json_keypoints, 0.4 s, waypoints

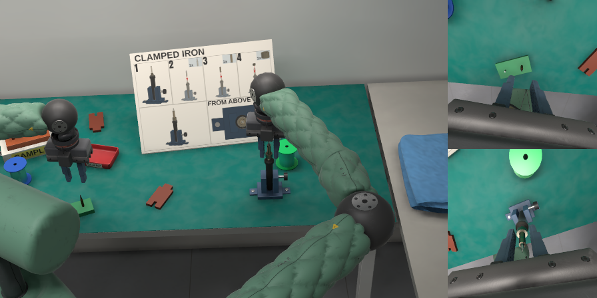R 889 61 948, 0 0 -100, 46 -89 0, 26. L 551 456 925, 0 0 -100, 49 -87 0, 30. Base. Camera -296 -757 2228, 58 48 -66, 59 -80 -6
{"right": {"points": [888.8, 61.7, 1067.8, 878.3, 81.9, 947.8, 899.4, 41.1, 947.9]}, "left": {"points": [550.5, 456.4, 1044.8, 562.8, 434.4, 924.8, 538.4, 478.4, 924.8]}, "base": [0.0, 0.0, 0.000]}

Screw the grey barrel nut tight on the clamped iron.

{"right": {"points": [888.5, 62.2, 1067.2, 884.9, 71.1, 947.2, 892.7, 52.6, 947.3]}, "left": {"points": [550.7, 456.2, 1044.8, 563.0, 434.3, 924.8, 538.6, 478.2, 924.8]}}
